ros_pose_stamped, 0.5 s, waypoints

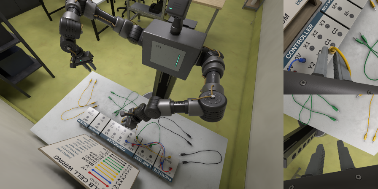R 409 -398 331, -18 21 -96, 50 -82 -28, 26. L 585 -67 188, 24 -53 -81, -94 -32 -6, 13. Base. Camera 787 137 946, -49 -22 -84, -45 89 3
right_pose: {position: {x: 0.4086, y: -0.3984, z: 0.3315}, orientation: {x: -0.952, y: -0.272, z: 0.061, w: 0.128}}
right_gripper: {position: 0.0260}
left_pose: {position: {x: 0.5851, y: -0.0665, z: 0.1876}, orientation: {x: 0.770, y: -0.561, z: 0.264, w: 0.151}}
left_gripper: {position: 0.0125}
base: {forward: 0.0000, left: 0.0000, turn_left: 0.000}

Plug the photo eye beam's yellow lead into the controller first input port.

right_pose: {position: {x: 0.4087, y: -0.3985, z: 0.3315}, orientation: {x: -0.952, y: -0.271, z: 0.061, w: 0.128}}
left_pose: {position: {x: 0.6461, y: -0.0594, z: 0.1014}, orientation: {x: 0.813, y: -0.499, z: 0.258, w: 0.156}}
left_gripper: {position: 0.0000}
